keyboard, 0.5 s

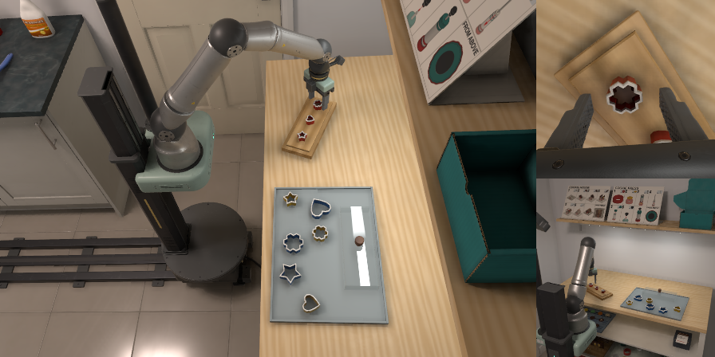R 103 1143 1125, 0 100 0, 59 0 -81, 63. Camera 2087, -6 82 57, 100 7 0

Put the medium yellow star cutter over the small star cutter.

> a26 r11 s92 q1
